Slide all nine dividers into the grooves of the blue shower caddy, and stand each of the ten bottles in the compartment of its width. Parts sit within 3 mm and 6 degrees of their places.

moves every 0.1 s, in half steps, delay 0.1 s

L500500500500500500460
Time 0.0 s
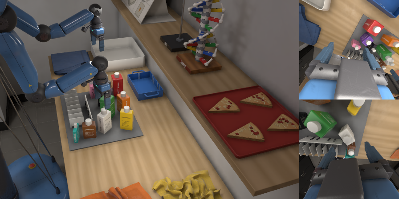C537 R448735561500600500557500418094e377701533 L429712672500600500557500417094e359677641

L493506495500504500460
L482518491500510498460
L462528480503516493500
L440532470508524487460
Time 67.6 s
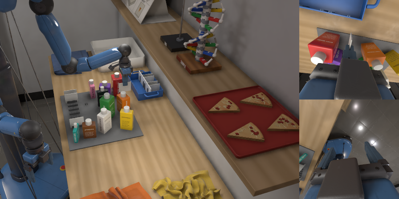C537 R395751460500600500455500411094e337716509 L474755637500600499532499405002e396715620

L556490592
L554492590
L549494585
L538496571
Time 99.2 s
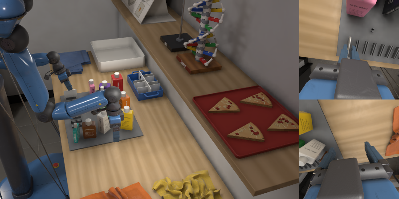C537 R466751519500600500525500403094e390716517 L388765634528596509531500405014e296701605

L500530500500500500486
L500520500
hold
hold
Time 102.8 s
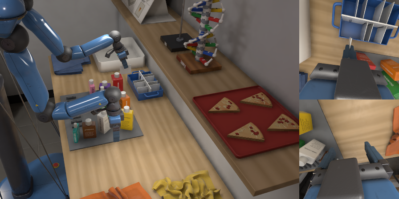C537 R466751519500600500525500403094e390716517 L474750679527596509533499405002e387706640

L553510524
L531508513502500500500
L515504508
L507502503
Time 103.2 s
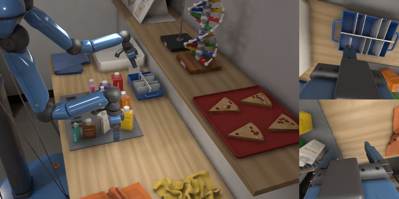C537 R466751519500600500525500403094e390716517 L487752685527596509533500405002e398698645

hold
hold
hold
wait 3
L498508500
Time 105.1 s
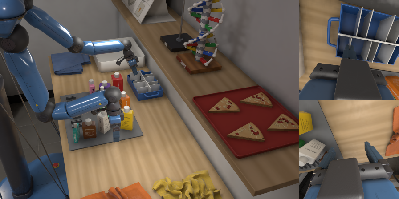C537 R466751519500600500525500403094e390716517 L488767685528596510533500405002e401695646

L500518500500500500512
L498508500
hold
hold
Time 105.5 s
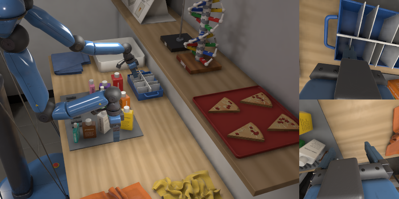C537 R466751519500600500525500403094e390716517 L488772685528596510533500405002e402694647

hold
hold
L500482498
L500466498500498500500
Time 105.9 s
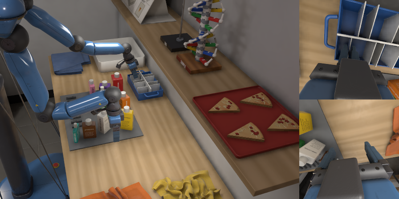C537 R466751519500600500525500403094e390716517 L488772685528596510533500405014e402694647

L494466499500494498500
L481472497502488498500
L456480493502476498500
L433486489501468496500
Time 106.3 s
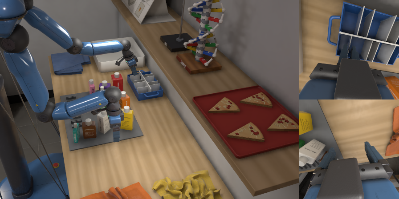C537 R466751519500600500525500403094e390716517 L486765685528595511537500407014e398698645

L416490486501464496500
L408492483502462498528
L404492482504462497500
L402494482504462497500
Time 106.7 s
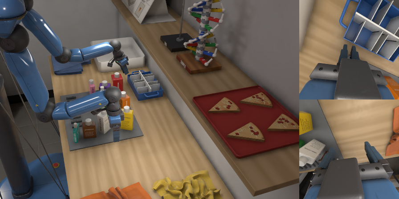C537 R466751519500600500525500403094e390716517 L469763682526594520560500420014e381709637

L399494480504462497500
L397494481504462497500
L395494481504462497500
L395494481504462499500
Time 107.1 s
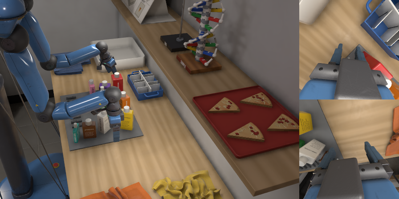C537 R466751519500600500525500403094e390716517 L447761678522593529580500440042e362716628

L395494479504462499500
L397494479504462499500
L399494478504462499500
L401492478504462499500
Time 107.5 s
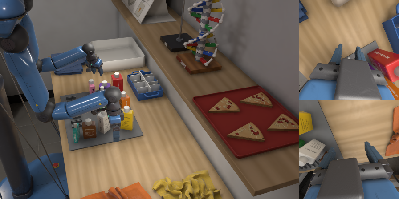C537 R466751519500600500525500403094e390716517 L424759673514592537594500466042e343718620

L405492476504462499500
L409494477504462501500
L413498478504462501500
L415500478504464501500
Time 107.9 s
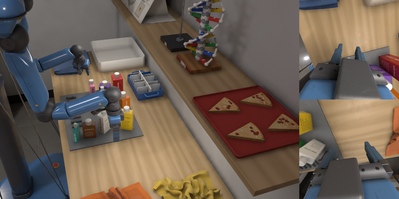C537 R466751519500600500525500403094e390716517 L403758668503591542600500494042e328715613

L426498482504468501500
L441498486502474502500
L462498490502482502500
L481498495502490500500
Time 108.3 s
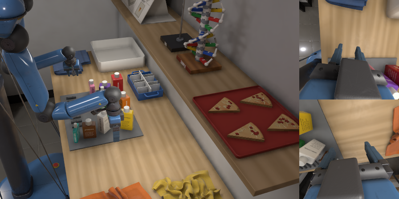C537 R466751519500600500525500403094e390716517 L386757664492589544598500519042e317712610

L491500497500496500500
hold
hold
hold
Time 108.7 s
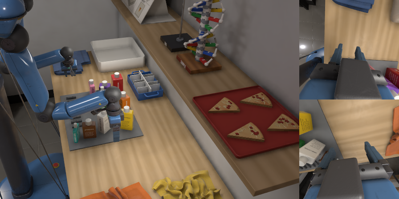C537 R466751519500600500525500403094e390716517 L383757663489589544597500524042e315711609

R500494500 L500494500
R500482500e500482500 L500482500e502482500
R500466500e500464500 L500466502e502464500
R500458500e500456500 L500458500e502456500
R498460500e500458500 L500460500e500458500
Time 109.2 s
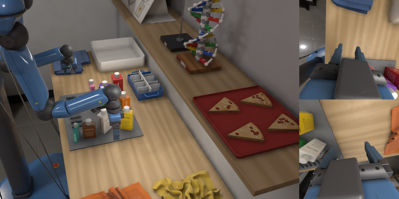C537 R466746519500600500525500403094e390712517 L384753663489589544597500523042e315707609

R500468500e498466500 L500468500e500466500
R500484500e500482500 L500484500e500482500
hold
R500500500
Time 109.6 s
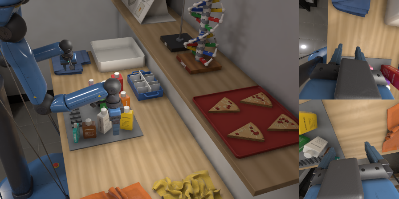C537 R466740519500600500525500403094e390705517 L383746663490589544597500523042e315700609

hold
hold
B500501497
B499502487
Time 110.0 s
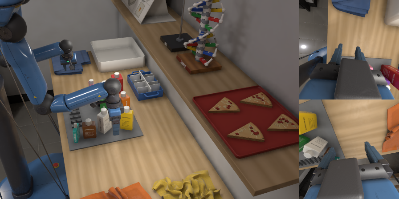C537 R466740519500600500525500403094e390705517 L384746663489589544597500523042e315701609

L500500500 B499504472
B499507457
B498509445
B497511437
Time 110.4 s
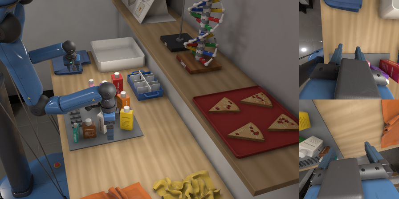C537 R460740509500600500516500401094e385705515 L392746660494589545599500513042e318700613

B498511432
B498511431
B498511433
B498510440
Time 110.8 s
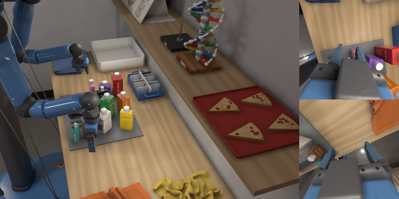C537 R444740490500600500495500400094e372705511 L409746652503589545600500493042e326701621

B499508450
B499506463
B499503478
B499501492
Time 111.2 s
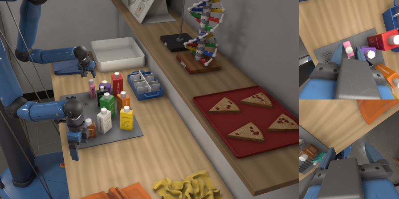C537 R431740480500600500481500402094e362705511 L420746645510589544598500479042e334701626

hold
hold
hold
L500510500
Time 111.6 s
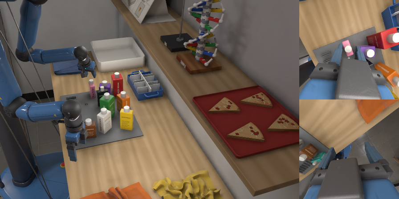C537 R430740479500600500480500402094e361705511 L420746645510589544598500478042e335701626

L500522500
L498534500500498500500
L498544500
L500538500
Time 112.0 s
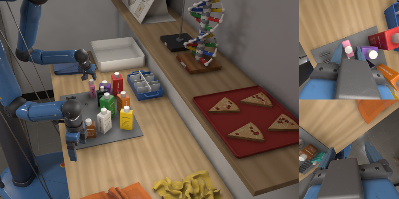C537 R430740479500600500480500402094e361705511 L420752645509589544598500479042e334700626

L500526500500500500460
L500514500500500500460
L500504500500500500460
L500500500
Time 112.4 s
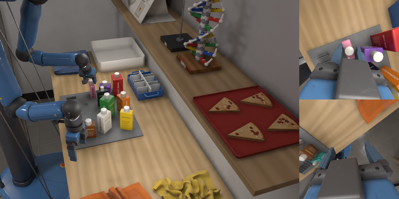C537 R430740479500600500480500402094e361705511 L420757645509589545598500479035e335701626

L500500500500500500472
hold
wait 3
L500484500498504500500
L502466500498508500500
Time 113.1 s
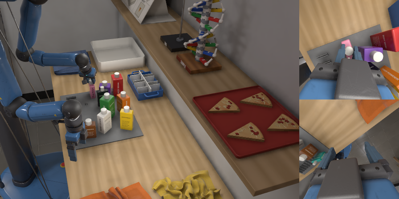C537 R430740479500600500480500402094e361705511 L420757645509589545598500479026e335701626

L506438497500516500500
L511412494502526500500
L523402490502532500500
L534404486500534500500
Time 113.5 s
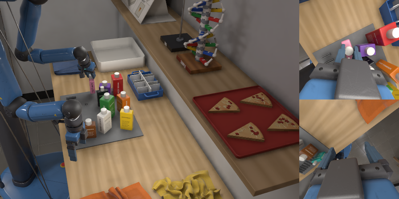C537 R430740479500600500480500402094e361705511 L421745644515589543594500467026e333700626

L550410481500534500500
L565422477500534500500
L581438474500534500500
L591454476500534500500
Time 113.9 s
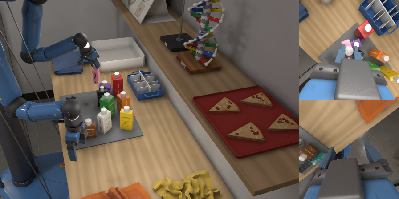C537 R430740479500600500480500402094e361705511 L431725640525589537582500443026e343704625

L601474483500532500500
L604490493500532498500
L604500503500534498500
L599508512500536498500
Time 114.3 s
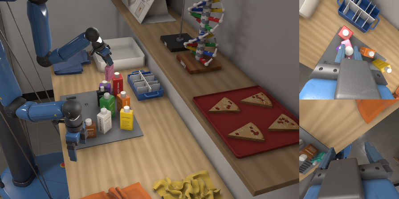C537 R430740479500600500480500402094e361705511 L453719636534589530566500424026e365707623

L597516520500536498500
L592522529500534500500
L591526535500534500500
L590528538500536498500
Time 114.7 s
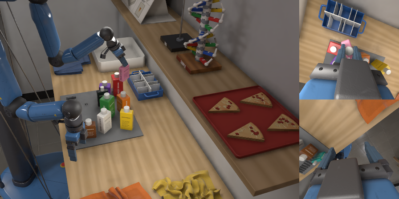C537 R430740479500600500480500402094e361705511 L475722640540589519543500410026e381706624

L588530542500536498500
L587530544500534500500
L587530544500532500500
L585528545500532498500
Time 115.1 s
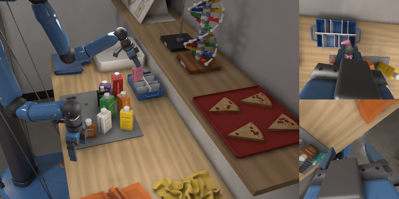C537 R430740479500600500480500402094e361705511 L495728649544589507517500401026e396702629

L580526541500532498500
L571522537500528500500
L556520529500524500500
L538518522500520500500
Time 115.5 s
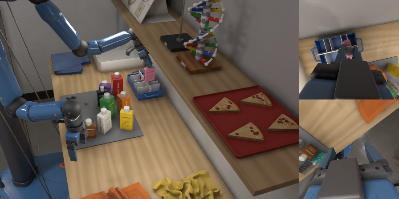C537 R431740479500600500480500402094e361705511 L513734658545589497493500400026e411695636

L518516511500514500500
L505512503
L498506500500502498500
hold
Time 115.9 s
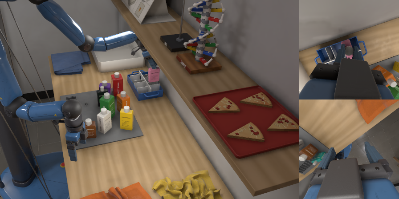C537 R431740479500600500480500402094e361705511 L519738661544589492482500402026e417690640

hold
hold
hold
L500510498502500500500
L497522496504500499500
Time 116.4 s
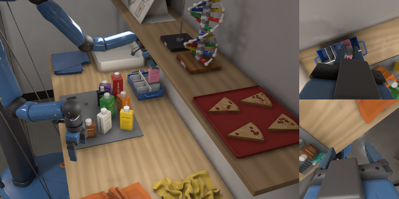C537 R430740479500600500480500402094e361705511 L519738661545589491482500402026e417691640

L497530496
L500534498
L500540500
L498546502
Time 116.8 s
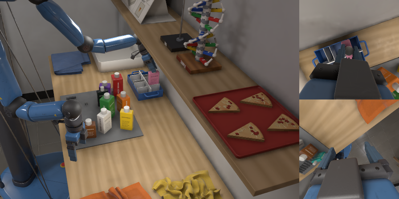C537 R430740479500600500480500402094e361705511 L519745660545589493482501402026e416691639

L498548502
L500544500
L498532500
L498520498500500500515
